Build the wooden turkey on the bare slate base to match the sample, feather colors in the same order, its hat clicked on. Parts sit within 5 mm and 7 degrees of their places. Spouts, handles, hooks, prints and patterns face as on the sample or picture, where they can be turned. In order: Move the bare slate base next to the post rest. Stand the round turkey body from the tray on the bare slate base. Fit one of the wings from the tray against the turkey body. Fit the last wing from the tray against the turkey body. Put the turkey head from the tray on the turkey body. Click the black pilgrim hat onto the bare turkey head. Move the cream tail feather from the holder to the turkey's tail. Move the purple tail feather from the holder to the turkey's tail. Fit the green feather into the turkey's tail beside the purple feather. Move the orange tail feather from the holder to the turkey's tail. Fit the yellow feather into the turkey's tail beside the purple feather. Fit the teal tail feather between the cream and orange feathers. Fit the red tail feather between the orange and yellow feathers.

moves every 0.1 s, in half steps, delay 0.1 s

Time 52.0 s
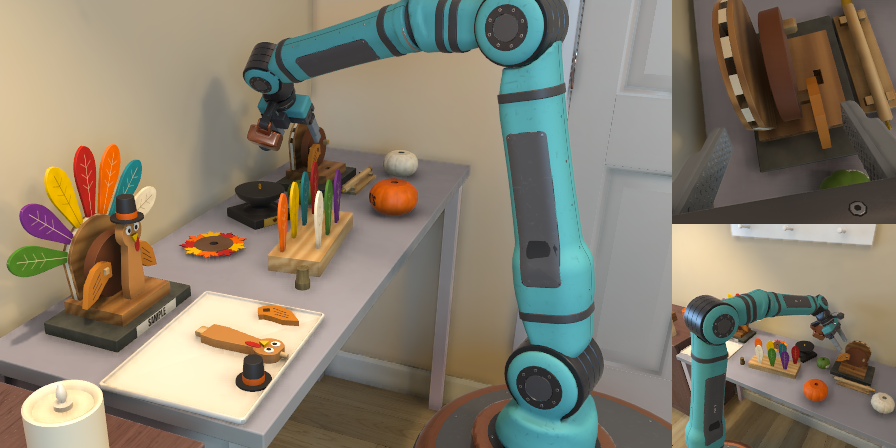C522 R480608650526577559592500460082

R502496498
hold
R502498500
R504504502
R505512509
R508522517
R512528523
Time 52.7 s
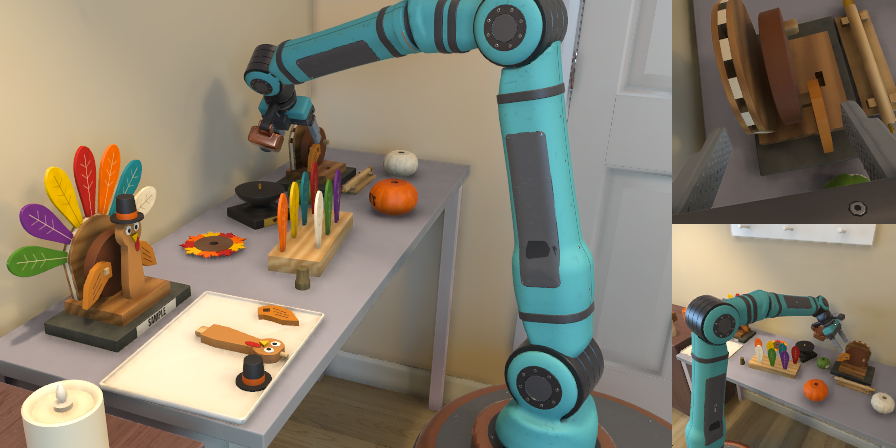C522 R481609651526576559592500461082

R515534528
R515536528
R514532523
R510526519
R505514513
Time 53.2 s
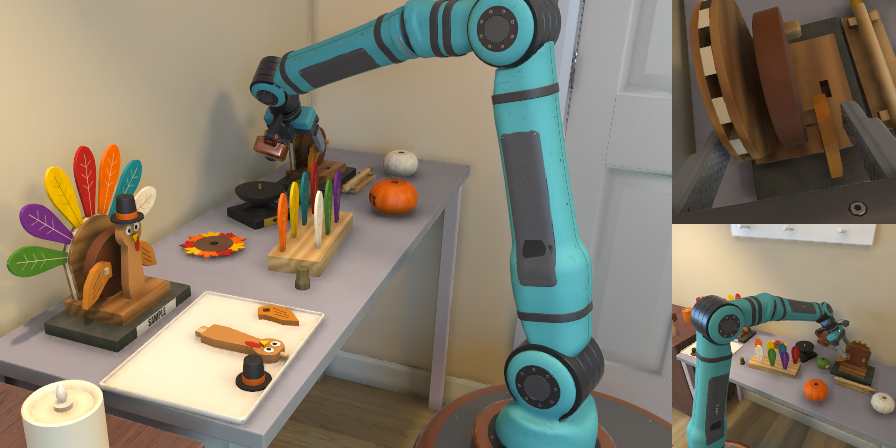C522 R483616657526576559592500461082

R499506508
hold
hold
R500496498
R500496498500500500475
hold
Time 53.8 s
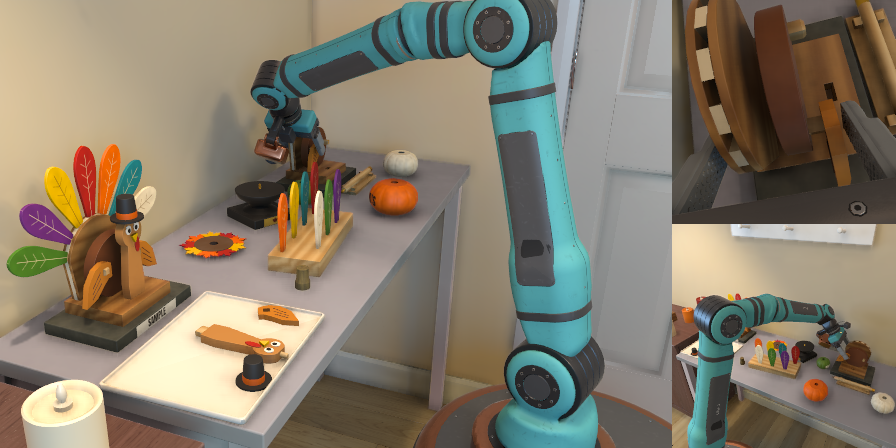C522 R483618658526576559592500461082

hold
hold
hold
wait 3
R500496498500500502507
hold
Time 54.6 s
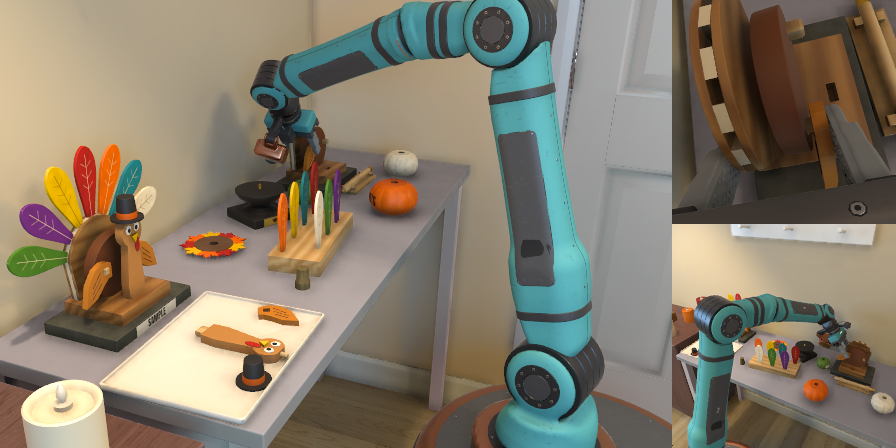C522 R483618659526576559592500461059

hold
hold
R500496496
R501494494
R499488492
R495484489
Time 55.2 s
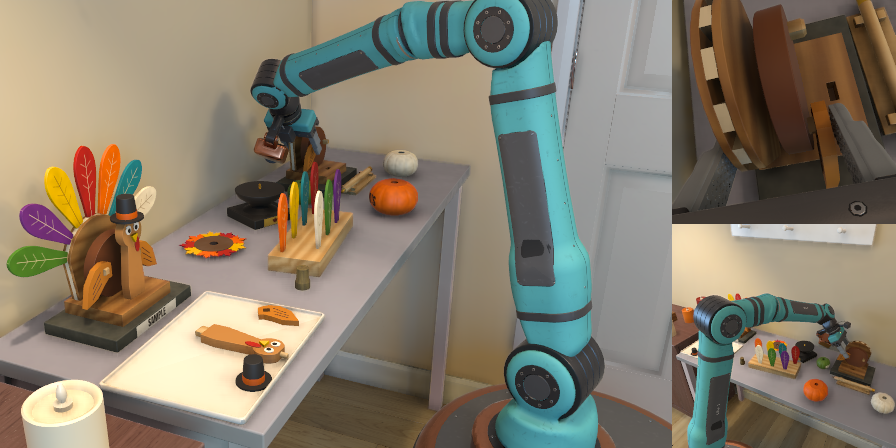C522 R483617658525577559592500461066

R493482487
R495484489
R497488492
hold
R498496496
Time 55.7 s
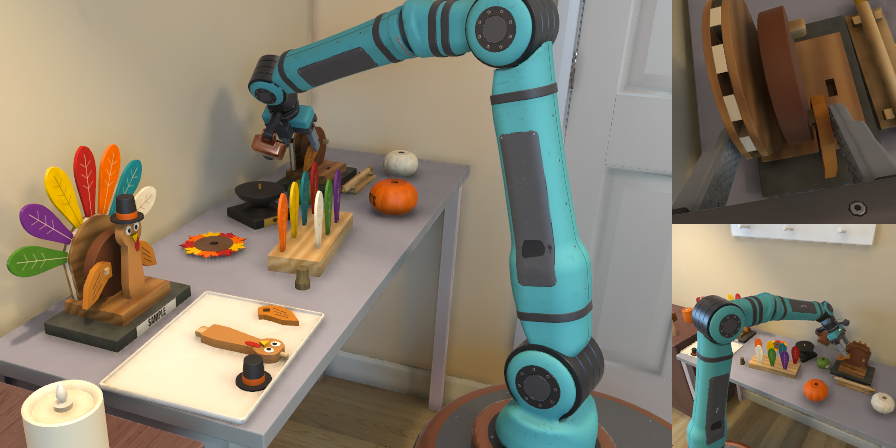C522 R482615657525577559592500461066

R498496498500500500486
R500498498
hold
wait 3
R500498498502500500507
hold
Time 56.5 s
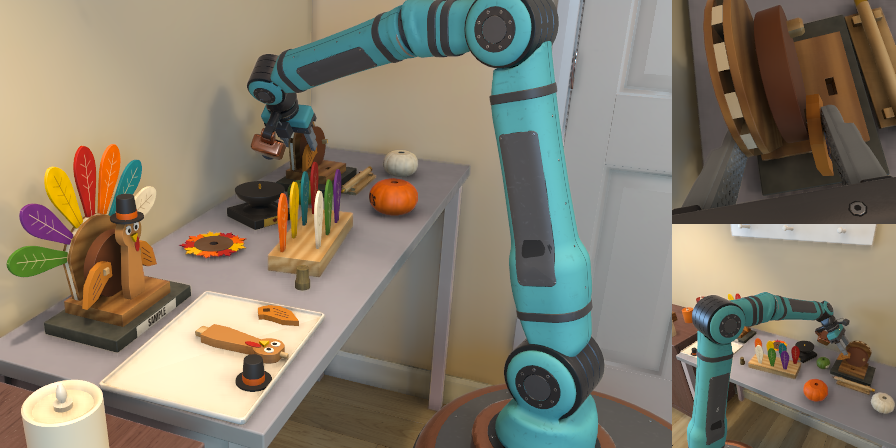C522 R481615657525577559592500460055

R500498498500500500513
hold
hold
hold
hold
